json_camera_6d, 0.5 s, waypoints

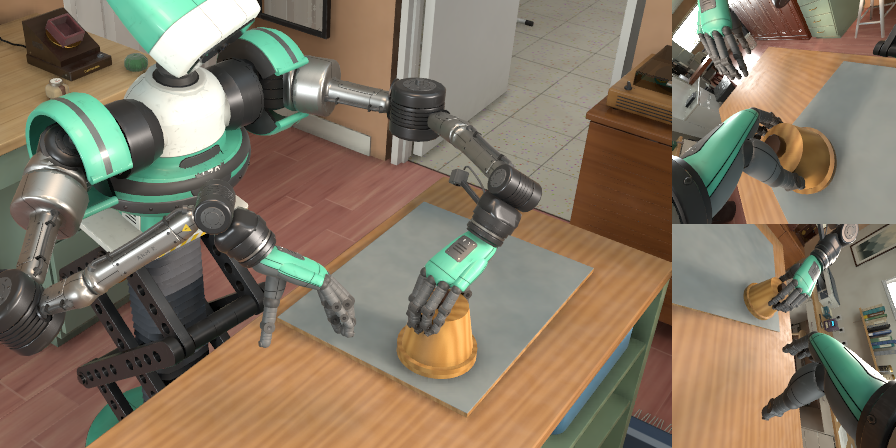R -44 147 1292, 8 97 25, 96 -14 26, 93, tips 15 -8 124, 21 98 127, 4 102 125, -12 102 122, -27 100 104. L 160 133 1445, -4 84 54, 83 -28 49, 84, tips 16 2 125, 21 -97 126, 4 -97 126, -12 -92 122, -27 -93 107. Base. Camera 1877, 3 -83 -55
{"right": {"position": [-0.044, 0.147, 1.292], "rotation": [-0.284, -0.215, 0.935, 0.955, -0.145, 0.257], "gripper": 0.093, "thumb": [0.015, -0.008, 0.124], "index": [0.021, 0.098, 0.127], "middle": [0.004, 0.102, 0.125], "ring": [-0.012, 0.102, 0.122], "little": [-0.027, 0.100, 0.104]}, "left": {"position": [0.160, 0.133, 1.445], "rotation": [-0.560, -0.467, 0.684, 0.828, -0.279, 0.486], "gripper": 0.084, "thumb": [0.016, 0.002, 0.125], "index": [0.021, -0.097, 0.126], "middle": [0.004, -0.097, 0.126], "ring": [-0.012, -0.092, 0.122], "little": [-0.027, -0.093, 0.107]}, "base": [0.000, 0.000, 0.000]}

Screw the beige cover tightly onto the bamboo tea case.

{"right": {"position": [-0.042, 0.148, 1.292], "rotation": [-0.284, -0.216, 0.934, 0.955, -0.145, 0.258], "gripper": 0.094, "thumb": [0.015, -0.008, 0.124], "index": [0.021, 0.102, 0.126], "middle": [0.004, 0.102, 0.125], "ring": [-0.012, 0.102, 0.122], "little": [-0.028, 0.102, 0.104]}, "left": {"position": [0.164, 0.136, 1.448], "rotation": [-0.463, -0.496, 0.735, 0.886, -0.225, 0.406], "gripper": 0.069, "thumb": [0.014, -0.017, 0.126], "index": [0.020, -0.084, 0.127], "middle": [0.005, -0.090, 0.126], "ring": [-0.012, -0.089, 0.122], "little": [-0.027, -0.093, 0.108]}, "base": [0.000, 0.000, 0.000]}
